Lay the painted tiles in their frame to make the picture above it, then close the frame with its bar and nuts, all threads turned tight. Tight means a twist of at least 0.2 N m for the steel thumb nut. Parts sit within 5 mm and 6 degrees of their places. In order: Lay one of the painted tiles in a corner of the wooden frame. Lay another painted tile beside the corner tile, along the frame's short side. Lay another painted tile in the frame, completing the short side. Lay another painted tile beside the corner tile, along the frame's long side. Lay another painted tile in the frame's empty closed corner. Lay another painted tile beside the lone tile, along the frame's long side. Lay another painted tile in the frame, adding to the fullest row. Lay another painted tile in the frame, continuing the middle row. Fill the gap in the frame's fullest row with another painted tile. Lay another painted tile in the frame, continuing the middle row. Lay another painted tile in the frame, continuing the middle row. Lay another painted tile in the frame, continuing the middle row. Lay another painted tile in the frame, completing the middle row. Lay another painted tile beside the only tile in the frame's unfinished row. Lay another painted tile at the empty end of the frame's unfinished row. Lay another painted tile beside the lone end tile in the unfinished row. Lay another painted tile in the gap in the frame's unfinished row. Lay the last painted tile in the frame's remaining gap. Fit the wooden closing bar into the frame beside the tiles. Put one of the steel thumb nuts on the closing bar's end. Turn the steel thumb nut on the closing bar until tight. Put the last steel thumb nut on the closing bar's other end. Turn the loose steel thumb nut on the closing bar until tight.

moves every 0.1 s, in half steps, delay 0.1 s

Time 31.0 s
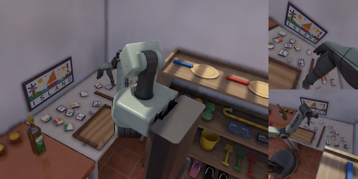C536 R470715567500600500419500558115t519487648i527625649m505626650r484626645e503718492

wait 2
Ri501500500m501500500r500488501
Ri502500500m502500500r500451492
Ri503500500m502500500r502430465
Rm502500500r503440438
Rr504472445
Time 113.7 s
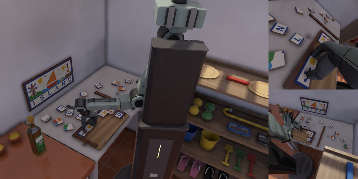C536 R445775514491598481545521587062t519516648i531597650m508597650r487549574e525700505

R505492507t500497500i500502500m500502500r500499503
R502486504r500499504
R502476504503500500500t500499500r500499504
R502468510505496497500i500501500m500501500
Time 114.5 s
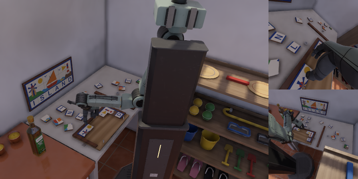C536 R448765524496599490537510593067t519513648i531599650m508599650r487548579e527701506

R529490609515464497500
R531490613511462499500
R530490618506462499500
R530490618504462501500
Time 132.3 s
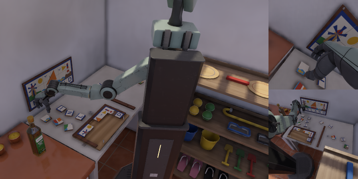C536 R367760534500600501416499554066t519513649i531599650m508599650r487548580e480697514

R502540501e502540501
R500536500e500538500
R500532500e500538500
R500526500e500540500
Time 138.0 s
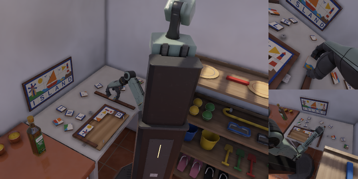C536 R482768591500600500412500547051t519520649i531590650m508590650r486552567e552745514

hold
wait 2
B494500500
B483500500
B471500500
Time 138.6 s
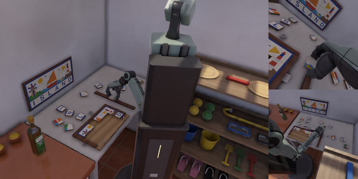C536 R482768591500600500412500547051t519520649i531590650m508590650r486552567e552745513

B461500499
B453500499
B448500499
B446500500
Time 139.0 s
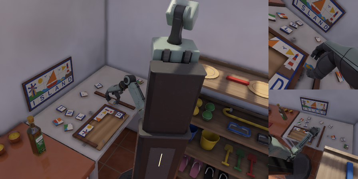C536 R482768574500600500412500547051t519520649i531590650m508590650r486552567e553745497

B448500500
B453500500
B460500499
B470500499
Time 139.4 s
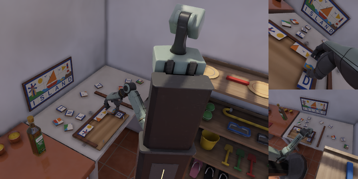C536 R483768551500600500412500548051t520520649i531590650m508590650r486552567e553745474

B482500500
hold
hold
R501510506 B500500500
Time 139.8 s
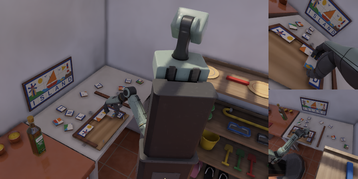C536 R483768542500600500412500548051t520520649i531590650m508590650r486552567e553745465

R500516503
R501514498500498500500
R500510500
hold
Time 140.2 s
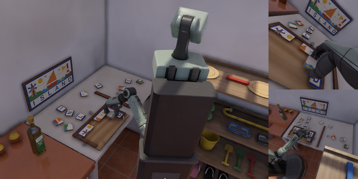C536 R483770543500600500412500547051t520520649i531590650m508590650r486552567e554745465

hold
hold
hold
hold
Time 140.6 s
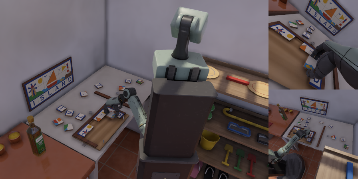C536 R483771543500600500412500547051t519520649i531590650m508590650r486552567e554745465

hold
R498504499
R498508496
R498510493502500501500
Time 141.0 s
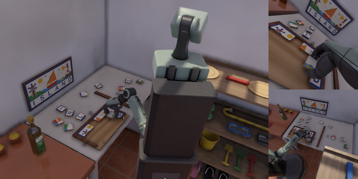C536 R483772543500600500412500547051t519520649i531590650m508590650r486552567e554745465

R498512493
R500512497
R500512500
R500514503
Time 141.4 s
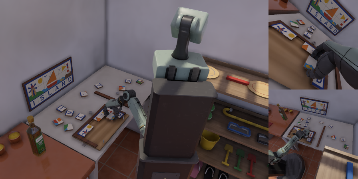C536 R483774542500600500412500547051t520520649i531590650m508590650r486552567e555745463

R502516504t501510499i499495499m499494498
R503512503t500503500i500498500m500498500
R502506501t500499500i500501500m500501500
hold
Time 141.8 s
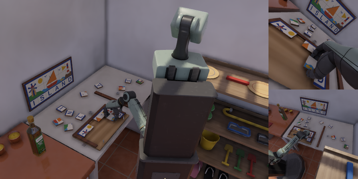C536 R483777542500600500412500547052t520519649i531590650m508590650r486552567e555745462

R500498500502498501500i500501500m500501500
R503494500507498511500t500499500i500501500m500501500
R504490498511500522500t500497500i500503500m500503500
R501488498512502523500t500496500i500505500m500506500r500498503
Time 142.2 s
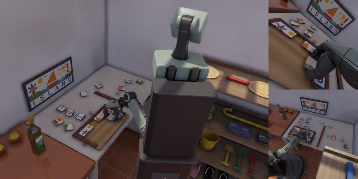C536 R483777543496600502411496546055t519518649i531592650m508592650r486552567e556745461

R495490503510500519500t500497500m500505500r500497507
R485496509505500512500t500500499r500497508
R480500512502500507500t500501500r500498507
R481500510t500502500r500500505
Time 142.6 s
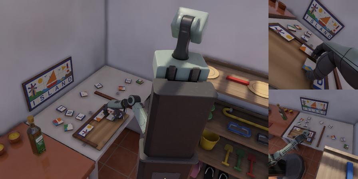C536 R481775544482598509413480546064t519514649i531596650m508597650r486549574e559745455

R485500509r500500504
R489500504
R493500502
R496500502
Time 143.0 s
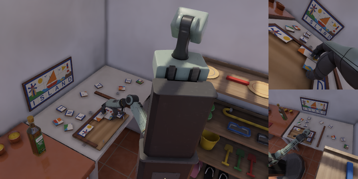C536 R478775545481598509413479545063t519515649i531596650m508597650r486548579e558745458

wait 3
Rt500502500
hold
hold
R504500498
R508498496t500500501i500502500m500501499
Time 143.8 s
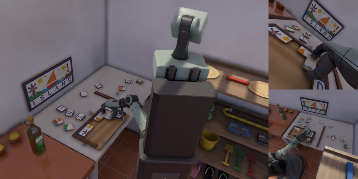C536 R477775546481598509413479545063t519515649i531596650m508597650r486548580e558745458

R508492496t500498500i500503500m500502499
R504486498m500502500
R496476502498498496500
R488468505496496492500t500499500
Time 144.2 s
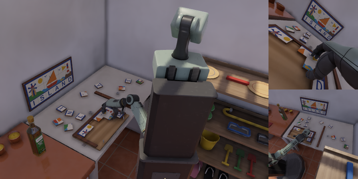C536 R478773545481598510413479545066t519514649i531599650m508599650r486548580e558745457

R468468510495488488500
R449472515493480484500
R430482523494472482500
R414490525496466483500
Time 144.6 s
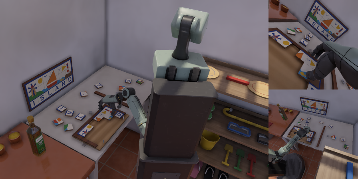C536 R472767547489599505408488538067t519513649i531599650m508599650r486548580e551744469

R406494526496460486500
R402496528498458490500
R405500528498460496500
R409502526500462500500
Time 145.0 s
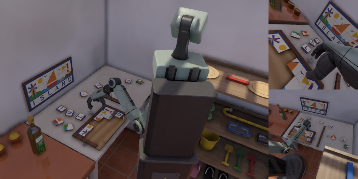C536 R452766552500600500400500510067t519513649i531599650m508599650r486548580e533737491

R416502524500464503500
R427502523500468503500
R434504521500472503500
R438504519500474503500
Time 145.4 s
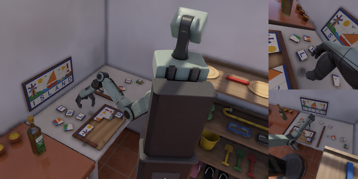C536 R434766558501600500402501482067t519513649i531599650m508599650r486548580e517725505

R444506518502476501500
R455506514502482501500
R472504508500490503500
R489502504500496503500
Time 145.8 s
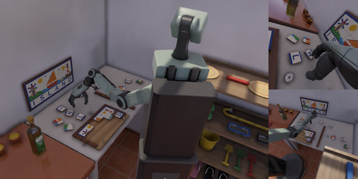C536 R421767561501600500407501464067t519513649i531599650m508599650r486548580e505712514

hold
R500502500502500501500
hold
R500500500
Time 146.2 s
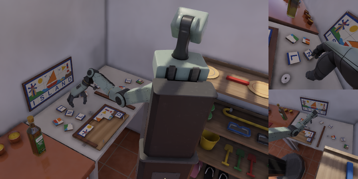C536 R419768562500600500407500462067t519513649i531599650m508599650r486548580e504710515

B502500500
B509500500
B521500500
B533500500
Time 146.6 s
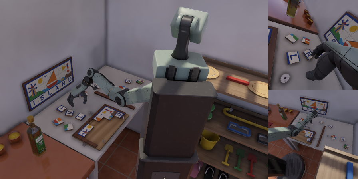C536 R419767563500600501407500462067t519513649i531599650m508599650r486548580e504710517

B543500500
B550500500
B553500500
B554500501
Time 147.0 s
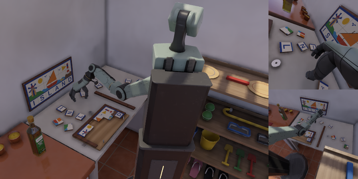C536 R419768581500600501407500462067t519513649i531599650m508599650r486548580e504710535

B552500501
B547500500
B538500500
B528500500
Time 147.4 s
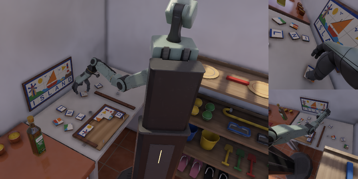C536 R419768604500600500407500462067t519513649i531599650m508599650r486548580e504710558

B516500500
hold
R501498496
hold
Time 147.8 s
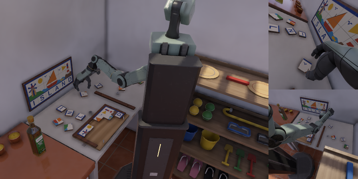C536 R418768612500600500408500462067t519513649i531599650m508599650r486548580e503710566

hold
hold
R503510500
R504516495
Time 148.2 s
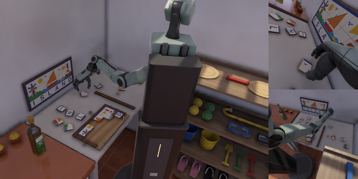C536 R419768612500600500407500462067t519513649i531599650m508599650r486548580e504710565

R504516495
R503510500
R502506501
hold
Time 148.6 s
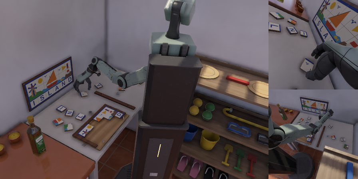C536 R419771611500600500407500462067t519513649i531599650m508599650r486548580e504711565

hold
hold
hold
hold
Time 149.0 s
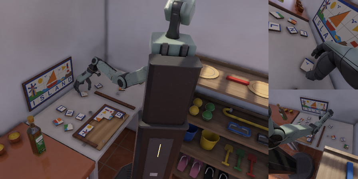C536 R419771611500600500407500462067t519513649i531599650m508599650r486548580e504711565

R498510499
R497520497499500502500
R497526497
R497528500
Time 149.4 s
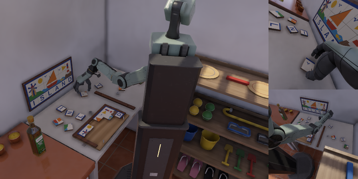C536 R419774611500600500407500462067t519513649i531599650m508599650r486548580e504711565

R498526499
R501522498t500502500i500498500m500498500
R500518500t500505500i500495500m500495500
R500512500m500495500
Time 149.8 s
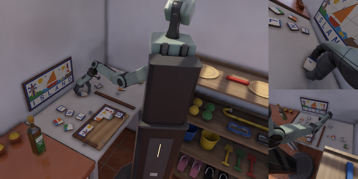C536 R419780611500600500408500462065t519514649i531598650m508598650r486548580e503710565

Rt500504500i500495500m500495500
Rt500504500i500495500m500495500
Ri500495500m500495500
R500500500t500504500i500495500m500495500
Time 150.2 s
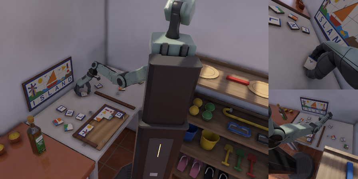C536 R419781611500600500407500462054t519519649i531592650m508592650r486548580e503710566

Rt500502500i499499500m500499500
Rt501508499i499498500m500497499r500500498
Rt501513498i499496499m500496498r500500496
Rt501513498i500495499m500495498
Rt500514498i500492499m500492498r500500496
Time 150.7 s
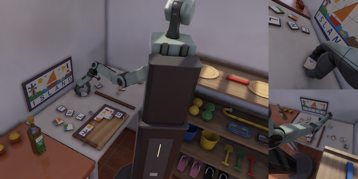C536 R418781611500600500407500462052t520520649i531591650m508591650r486548577e503710566

Rt500513498r500500497
R500498500r500501497
R500488500r500501497
R501476498
